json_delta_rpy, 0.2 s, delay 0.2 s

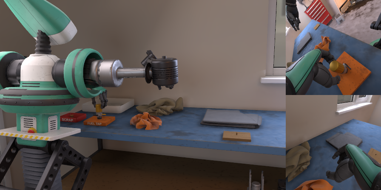R 520 -383 209, 50 28 -82, 49 -87 0, 26, tips 15 18 124, 15 75 125, 6 43 74, -10 40 66, -21 39 60. L 477 9 100, 1 -1 -100, 24 97 -1, 43, tips 14 -18 124, 23 -77 125, 6 -76 125, -10 -41 64, -21 -39 58. Base. Camera -859 -789 429, 92 36 -18, 36 -93 -4

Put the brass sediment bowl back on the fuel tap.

{"left": {"position": {"x": -1.2, "y": -1.1, "z": 0.6}, "rotation": {"roll": -0.2, "pitch": 0.3, "yaw": 13.9}, "grip": 0.44}}
